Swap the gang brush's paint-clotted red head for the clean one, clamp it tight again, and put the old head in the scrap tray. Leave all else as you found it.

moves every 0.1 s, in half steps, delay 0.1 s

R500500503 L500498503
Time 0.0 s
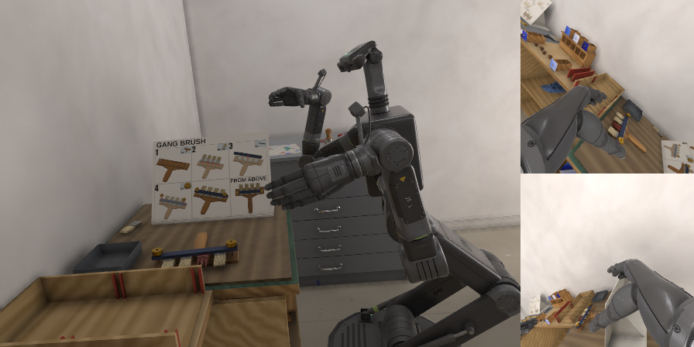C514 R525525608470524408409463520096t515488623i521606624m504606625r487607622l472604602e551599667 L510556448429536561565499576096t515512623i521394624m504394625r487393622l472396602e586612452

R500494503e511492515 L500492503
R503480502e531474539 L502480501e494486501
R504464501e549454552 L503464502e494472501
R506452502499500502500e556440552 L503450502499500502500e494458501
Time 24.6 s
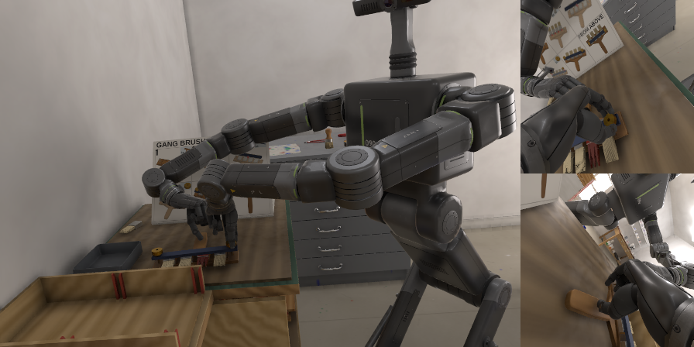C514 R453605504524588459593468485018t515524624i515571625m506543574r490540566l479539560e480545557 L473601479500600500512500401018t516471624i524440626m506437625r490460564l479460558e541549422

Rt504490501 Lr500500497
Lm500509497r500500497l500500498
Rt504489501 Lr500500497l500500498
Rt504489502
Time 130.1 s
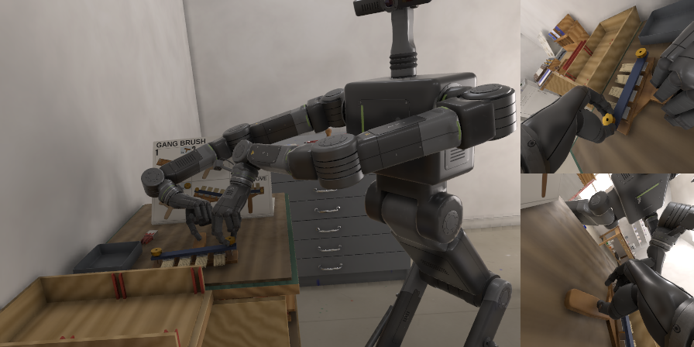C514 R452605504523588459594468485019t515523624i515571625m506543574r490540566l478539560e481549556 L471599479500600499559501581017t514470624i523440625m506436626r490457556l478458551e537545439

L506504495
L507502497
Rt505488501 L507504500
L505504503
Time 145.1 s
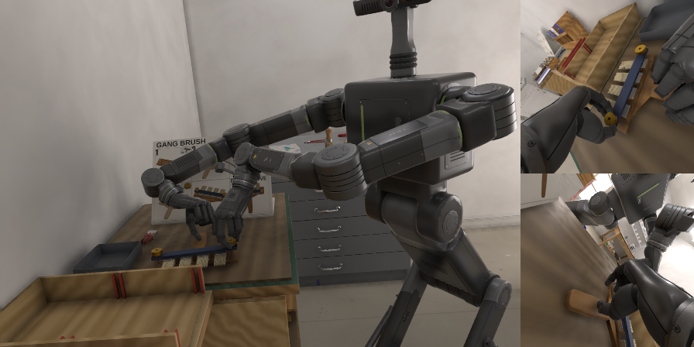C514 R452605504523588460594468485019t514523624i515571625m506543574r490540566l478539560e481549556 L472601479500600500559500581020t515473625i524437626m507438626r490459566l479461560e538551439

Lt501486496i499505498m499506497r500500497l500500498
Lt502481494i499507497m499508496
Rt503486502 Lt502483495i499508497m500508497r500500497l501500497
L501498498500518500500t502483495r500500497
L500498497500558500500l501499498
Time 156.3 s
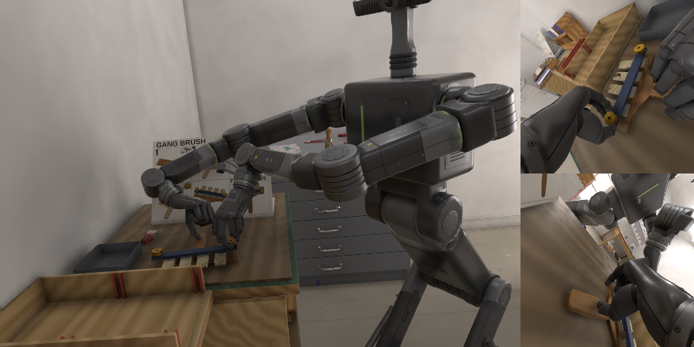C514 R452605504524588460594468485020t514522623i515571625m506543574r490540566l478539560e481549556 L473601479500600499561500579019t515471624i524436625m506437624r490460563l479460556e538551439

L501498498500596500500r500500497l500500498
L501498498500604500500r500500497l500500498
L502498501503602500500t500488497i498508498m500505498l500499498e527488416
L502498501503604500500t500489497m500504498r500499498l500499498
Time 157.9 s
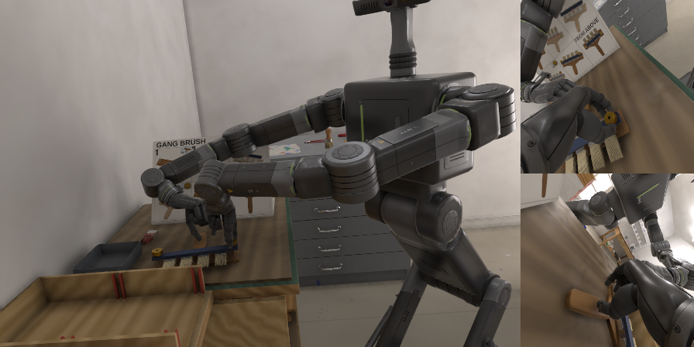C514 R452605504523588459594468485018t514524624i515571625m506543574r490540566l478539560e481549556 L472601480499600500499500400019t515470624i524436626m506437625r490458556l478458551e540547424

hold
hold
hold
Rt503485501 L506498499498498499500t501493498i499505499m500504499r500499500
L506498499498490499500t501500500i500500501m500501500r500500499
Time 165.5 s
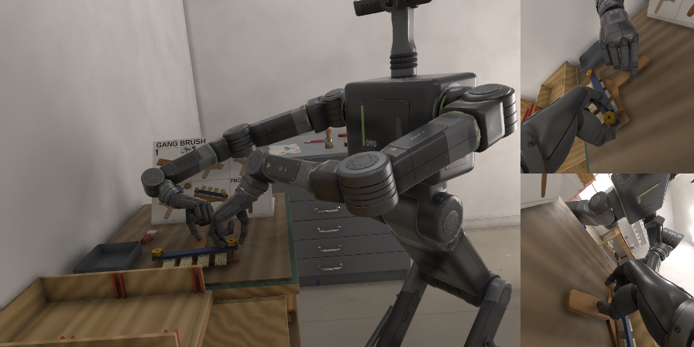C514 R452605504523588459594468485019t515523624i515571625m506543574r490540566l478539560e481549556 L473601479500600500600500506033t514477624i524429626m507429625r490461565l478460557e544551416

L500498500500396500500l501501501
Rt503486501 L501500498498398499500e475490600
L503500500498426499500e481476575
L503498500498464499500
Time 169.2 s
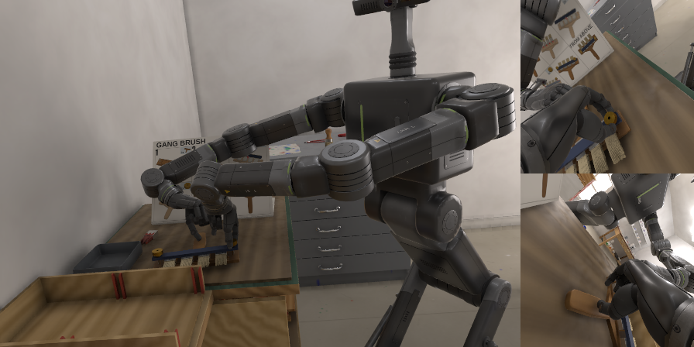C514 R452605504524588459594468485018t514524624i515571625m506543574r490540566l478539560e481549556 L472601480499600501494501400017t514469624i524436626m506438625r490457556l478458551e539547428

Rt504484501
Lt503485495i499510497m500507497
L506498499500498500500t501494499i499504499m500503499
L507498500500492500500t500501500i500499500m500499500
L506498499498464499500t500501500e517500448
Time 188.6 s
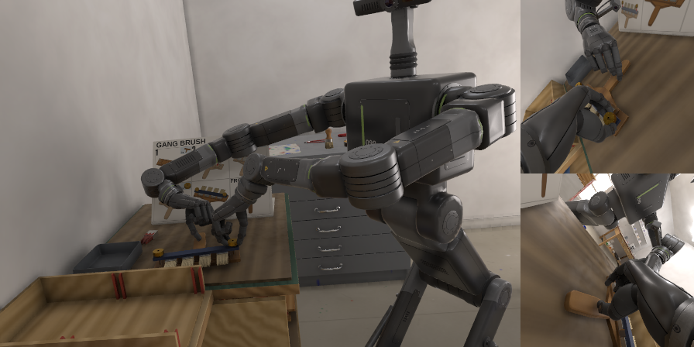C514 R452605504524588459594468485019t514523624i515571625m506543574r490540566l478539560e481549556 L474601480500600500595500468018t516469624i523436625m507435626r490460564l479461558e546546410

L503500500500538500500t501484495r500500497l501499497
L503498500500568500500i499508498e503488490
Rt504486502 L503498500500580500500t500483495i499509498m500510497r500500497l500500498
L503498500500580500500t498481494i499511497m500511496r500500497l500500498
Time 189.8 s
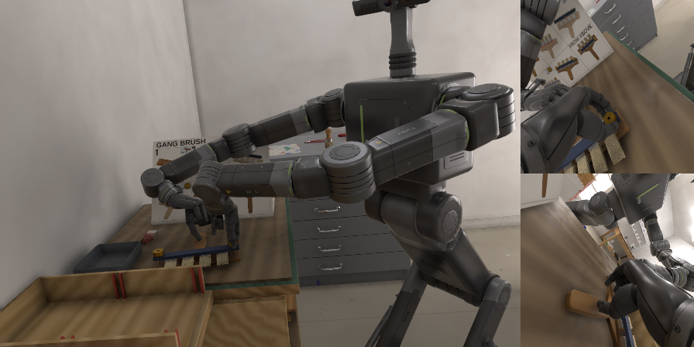C514 R452605504524588459594468485018t514524624i515571625m506543574r490540566l478539560e481549556 L473602480500600501495501400017t520469624i523435625m505438625r490459557l478459551e540548427

hold
Rt503481501i500502500 Lt495482494i499511497m500507497
R503504500t503478500i500504500 Lt497493498i500504499m500503499r500501500
R503496500t503477500 Lt501500500i500499500m499500500
R500482500502504497500 Lt500501500i499498500m500499500
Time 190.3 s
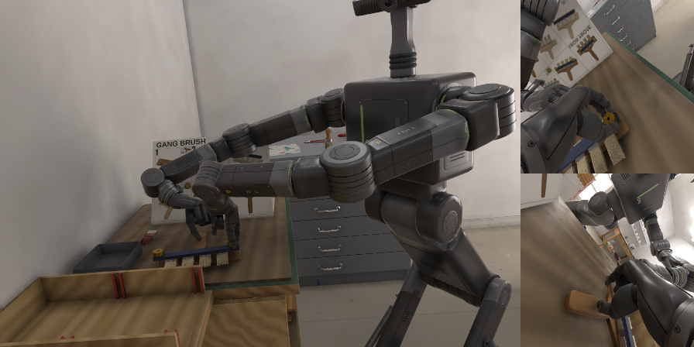C514 R452605504524588460593468485021t514522624i515573625m506543574r490540566l478539560e481549556 L473602480500600501495501400018t520469624i524436625m505437625r490457556l478459551e539548427

R496466502505508496500 L503498500499502502500t500501500i499497500m500498500
R487462501509516494500t503493500 Lt499502500i500497500m501498500
R477466501514526490500t499511500 Lt499505500i500495500m501495500r500500501l500500501
R473476500518532488500t498516500 L504492498t496508500i501495500m501492500r500502503l501502503
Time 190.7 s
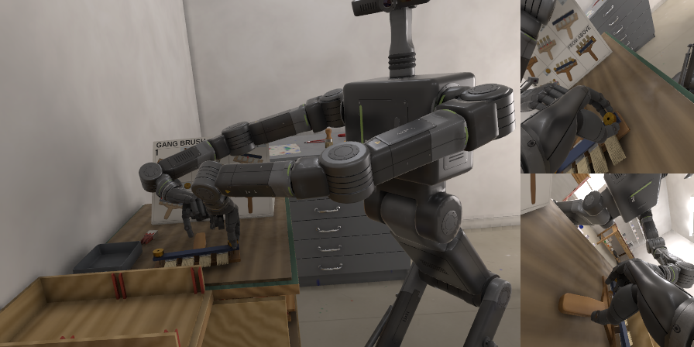C514 R450600504523589461592467478043t517501624i515575625m506543574r490540566l478539560e481547557 L473602481500600500494500400023t521472624i523433625m505435625r490458556l478459551e539548427

R473482500520534489500t498514500 L504486498t496506500r500501506l500501504
R473486500519534491500t499507500 L506472499500498503500t496503500r500501504l501502504
R472488502519534491500 L509458501502494504500r500500503l500501505e502476472
R472488502519534491500 L518450506504486512500r500500502e516474440
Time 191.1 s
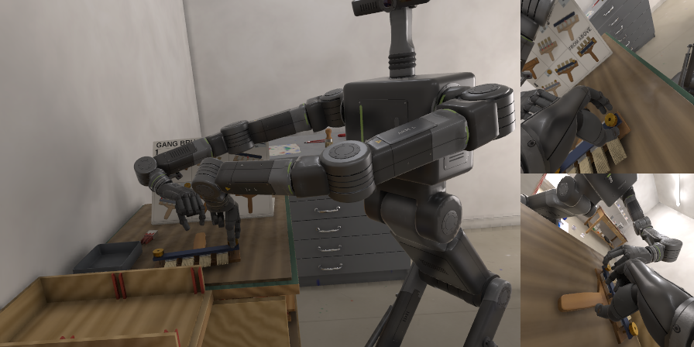C514 R444596505522592468581464453027t515517625i515575625m506543574r490540566l478539560e480545555 L474599480499600500494500400036t517479625i524428625m506427625r490460561l478460555e540547425

R473488503519534494500 L530450509506478519500r500500502e530480416
R474488501519534494500 L540452513511474523500r500500502l501500502e538486412
R474488501519534494500 L541454514513472524500t499499500r500500502
R473488503516534494500 L540458516514474522500r500500502
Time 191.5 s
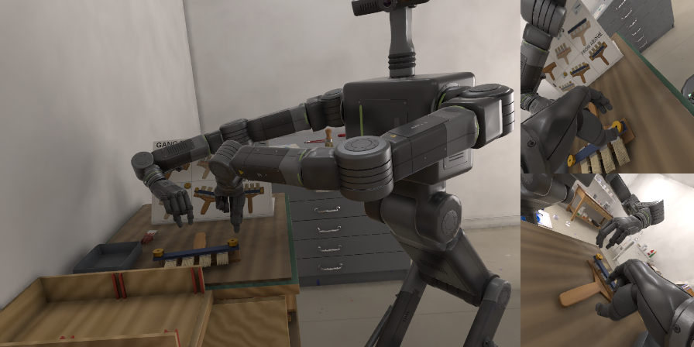C514 R437595506521595475564468431026t515518625i515575625m506543574r490540566l478539560e480543554 L478589482487599504508505400037t516479625i524428625m506427625r490460564l479461559e545542410

R473490503517534497500 L540460516514474522500
R475490504517536497500 L538460515517474522500
R476490503517536497500 L538460515517474522500
R476488503517536497500e498482516 L538464515518476520500
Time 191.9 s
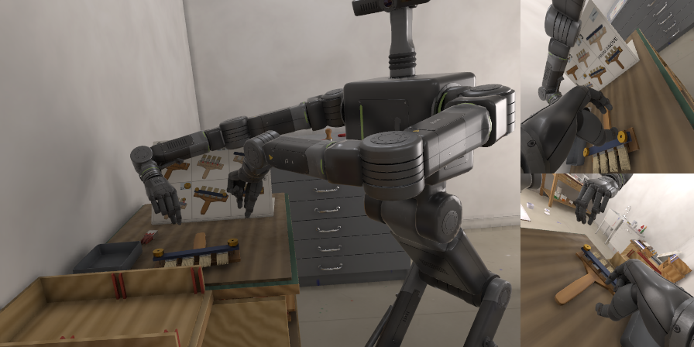C514 R431593507520596482544475414026t515518625i515575625m506543574r490540566l478539560e480541556 L485581486470595509525517405036t515478625i524428625m506427625r490460565l479461560e552538397

R476490503517534497500 L536468515517480517500
R476490503517534500500 L525478510514486512500
R476492503517536500500 L515484506509490509500e510518493
R476490503517536500500 L509490501504494505500e504508498
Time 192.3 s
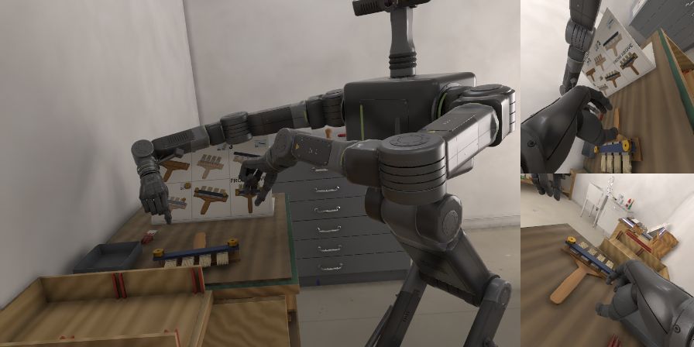C514 R425592508518598489520486403026t515518625i515575625m506543574r490540566l478539560e480538559 L491575489457589514535531412036t515478625i524428625m506427625r490460566l479461560e557539392

R479492502517536500500
R480494503516536502500
R479492505515536503500
R480492503515536503500
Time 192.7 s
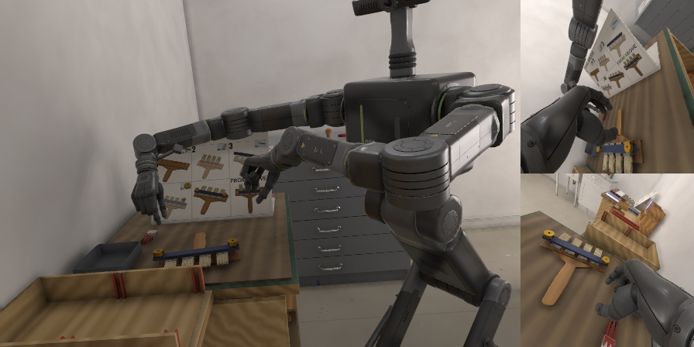C514 R420591509517599497494498400026t515518625i515575625m506543574r490540566l478539560e480535564 L491573489455588515537533413036t515478625i524428625m506427625r490460566l479461560e558541391

R480494503515536503500
R483496503517536504500e500476507
R484496506517536504500
R484494506515536506500
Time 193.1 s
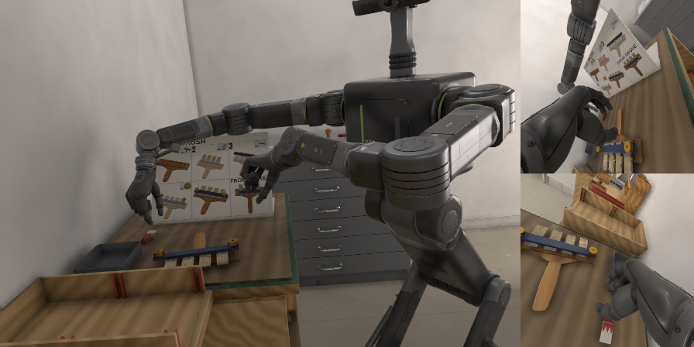C514 R415590510515599504469508405026t515518625i515575625m506543574r490540566l478539560e481531566 L491573489455588515537533413036t515478625i524428625m506427625r490460566l479461560e558540391

R487498505515536506500
R487496505515536506500
R487498505514536508500
R488498504514536508500
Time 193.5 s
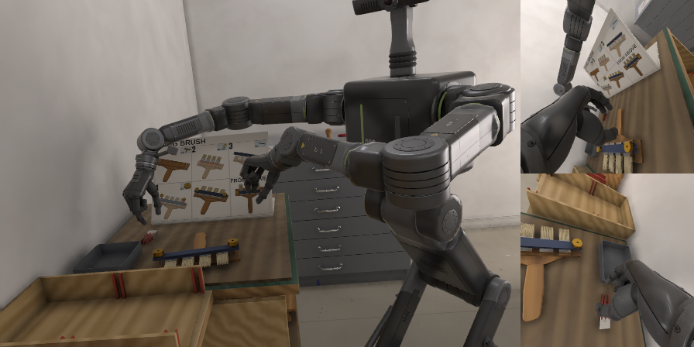C514 R411590512513598511445517418026t515518625i515575625m506543574r490540566l478539560e481527567 L491574489455588515537533413036t515478625i524428625m506427625r490460566l479461560e558540391

R489500505514534508500
R492502504514534508500
R493502507515536510500e496476488
R494502508515536510500
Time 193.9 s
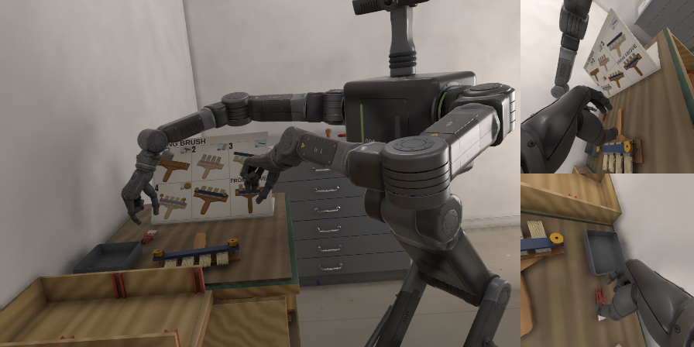C514 R408591513512598518426521436026t515518625i515575625m506543574r490540566l478539560e481523566 L491573489455588515537533413036t515478625i524428625m506427625r490460566l479461560e558540391

R495502507514536512500
R495504507514536512500
R495504507514536512500
R495504507514534512500
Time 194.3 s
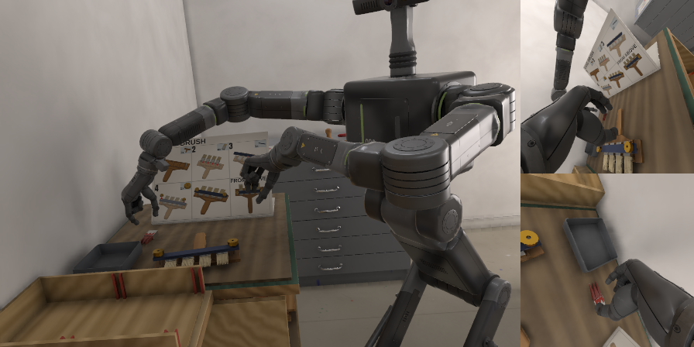C514 R407592515510596525411520460026t515518625i515575625m506543574r490540566l478539560e481519563 L491573489455588515537533413036t515478625i524428625m506427625r490460566l479461560e558540391

R495504507514534512500e495508477 L503498500
R495504507514534515500e494508471
R494506508514536515500
R495502507513534516500
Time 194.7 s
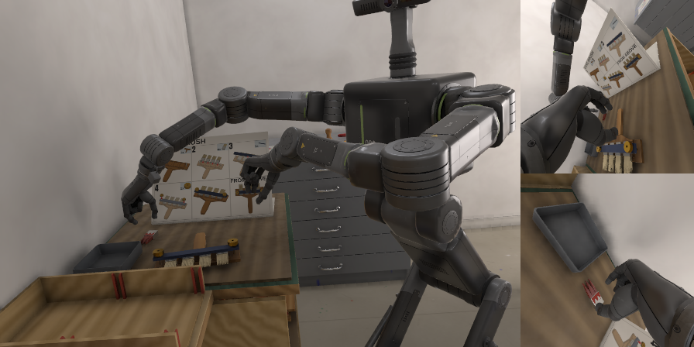C514 R405594517508594532402514485026t515518625i515575625m506543574r490540566l478539560e480520558 L491574489455588515537533413036t515478625i524428625m506427625r490460566l479461560e558541391

R495508507513532516500e494522467
R495516507510528514500e493528468
R498526506507522510500e495526469
R500526503505514506500e496524475
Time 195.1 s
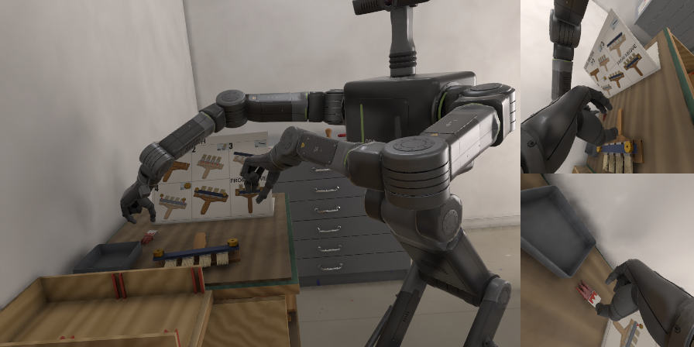C514 R403595519506592538400503508026t515518625i515575625m506543574r490540566l478539560e478523551 L491573489455588515537533413036t515478625i524428625m506427625r490460566l479461560e558540391

R503516500e498516486
hold
hold
R503498500
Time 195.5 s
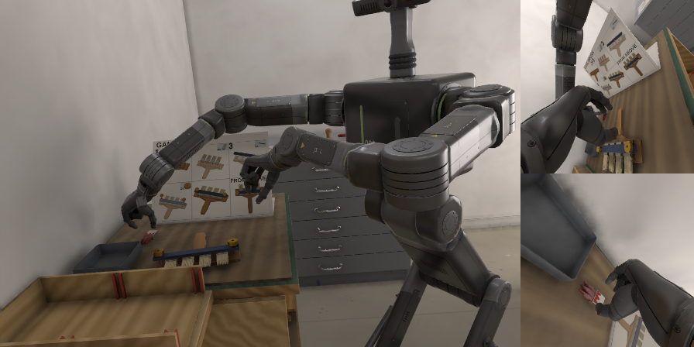C514 R403600519506591540401500515026t515518625i515575625m506543574r490540566l478539560e478526548 L491574489455588515537533413036t515478625i524428625m506427625r490460566l479461560e558541391

R503498500
hold
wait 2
L506496499
R504494498
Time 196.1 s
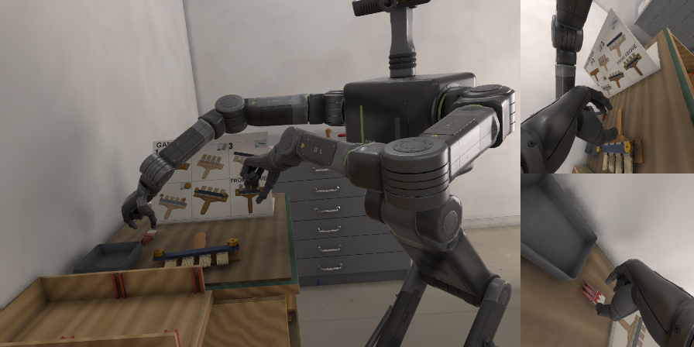C514 R403600519506591540401501514026t515518625i515575625m506543574r490540566l478539560e478526548 L491574489455588515537533413036t515478625i524428625m506427625r490460566l479461560e558541391

hold
R503496500
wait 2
R504506501i500499500
R503514502502498501500t500506499i500494499m500500499l501500499
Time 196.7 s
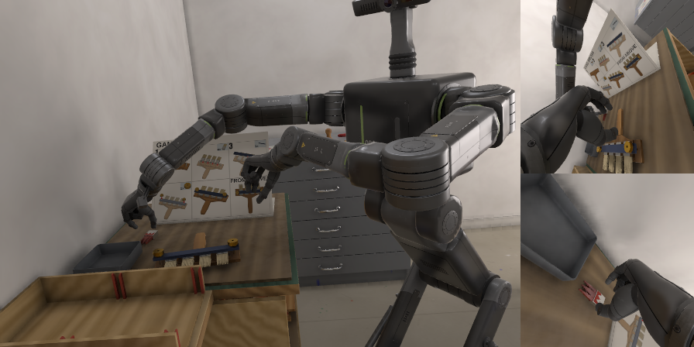C514 R403600519506591540401500514026t515518625i515575625m506543574r490540566l478539560e478526548 L491573489455588515537533413036t515478625i524428625m506427625r490460566l479461560e558541391

R503526502502496501500t500502500i500499500m500501500l501500500
R503534502t500505499i500495499
R503532502t500499500i500502500m500500501
R502526501
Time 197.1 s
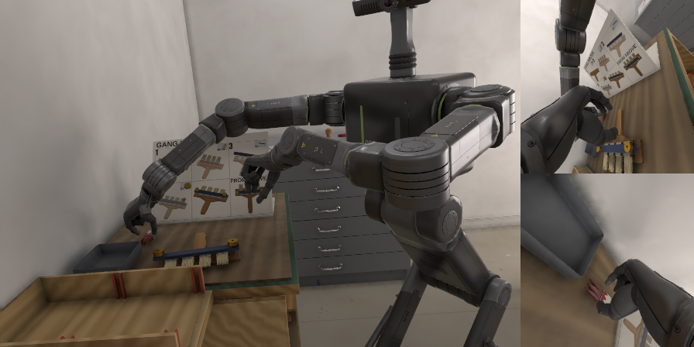C514 R403606520505591541401500513020t515522624i515571625m506544574r490540566l479539559e478528548 L491573489455588515537533413036t515478625i524428625m506427625r490460566l479461560e558541391

R503516500
R503508500
R503502500
hold
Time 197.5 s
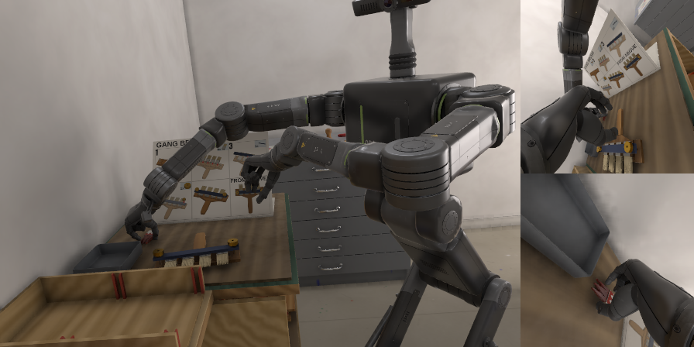C514 R403610520505591541401500513023t515520624i515574625m506543575r490540566l479539559e478531547 L491573489455588515537533413036t515478625i524428625m506427625r490460566l479461560e558541391

hold
hold
R503490500
R503482500
R503468500
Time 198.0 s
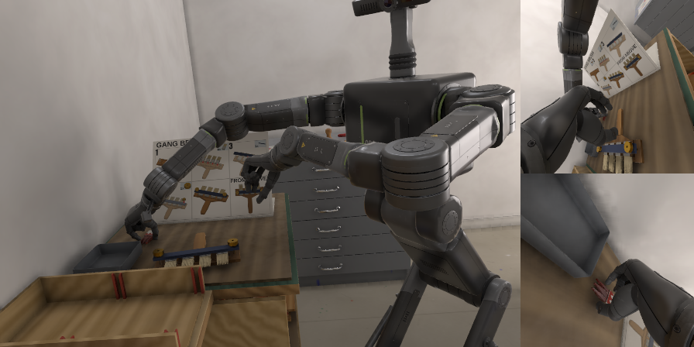C514 R403609520505591541401500513023t515520624i515574625m506543575r490540566l479539559e478531547 L491573489455588515537533413036t515478625i524428625m506427625r490460566l479461560e558541391

R503456495500498500500
R506446482500496500500e502470501
R508448469500492500500e500468490
R508474464500492500500e498486482
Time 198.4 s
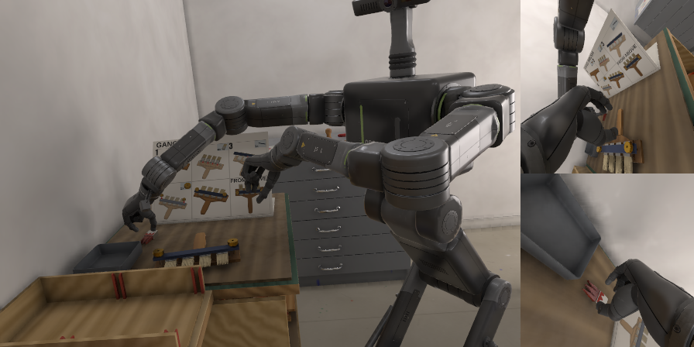C514 R403601518504591540401500511023t515520624i515574625m506543575r490540566l479539559e478527549 L491573489455588515537533413036t515478625i524428625m506427625r490460566l479461560e558540391

R506498470500494500500
R504506483500496500500
hold
R503498500
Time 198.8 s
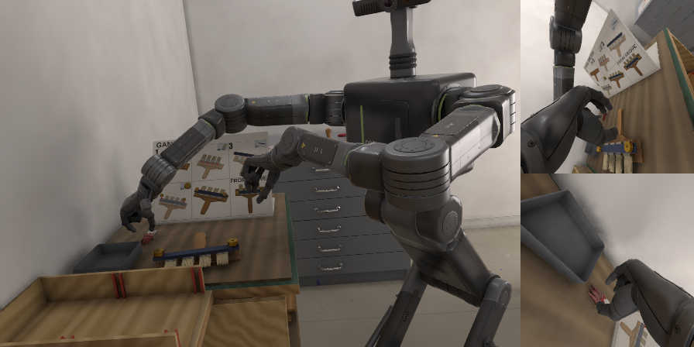C514 R404600513503591541400500506023t515520624i515574625m506543575r490540566l479539559e478525546 L491573489455588515537533413036t515478625i524428625m506427625r490460566l479461560e558541391

hold
hold
R502504504
R501514508
R501526513502502501500
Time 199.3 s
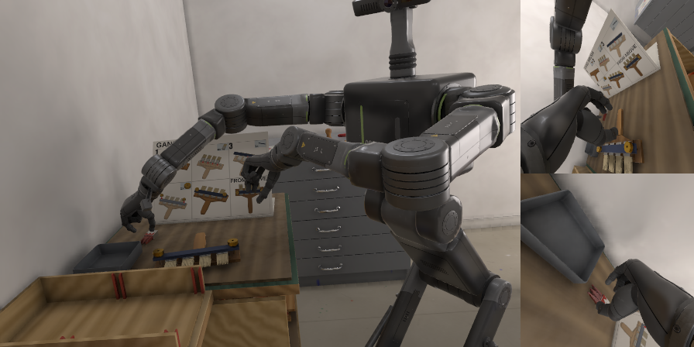C514 R404600513503591541400500506023t515520624i515574625m506543575r490540566l479539559e478526546 L492573489455588515537533413036t515478625i524428625m506427625r490460566l479461560e558541391

R501532513
R503532507
R503526502
R504518498
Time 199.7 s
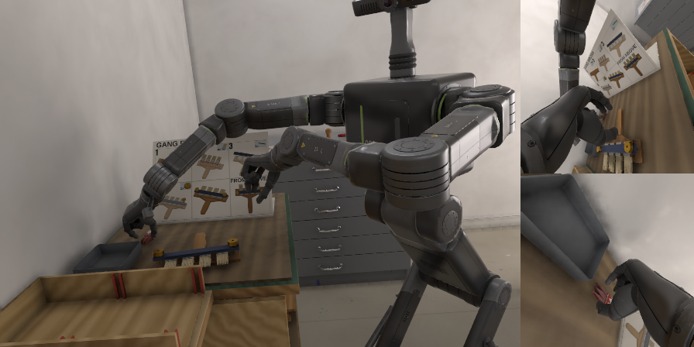C514 R403607515503591541400500507023t515520624i515574625m506543575r490540566l479539559e478529546 L491573489455588515537533413036t515478625i524428625m506427625r490460566l479461560e558541391

R503508500
hold
hold
hold
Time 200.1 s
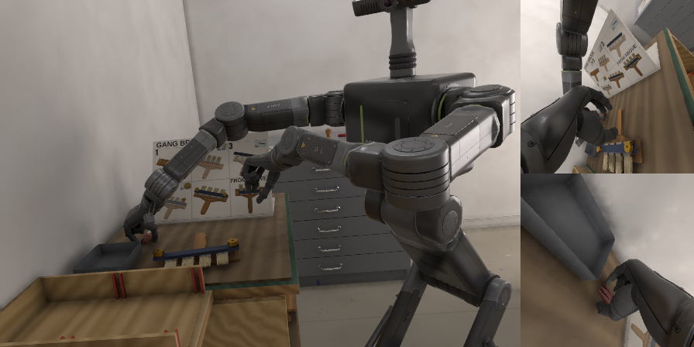C514 R404610515503591541400500507023t515520624i515574625m506543575r490540566l479539559e478531545 L491573489455588515537533413036t515478625i524428625m506427625r490460566l479461560e558541391

Rt500505500i500496500
hold
hold
Rt500504500i500496500
hold
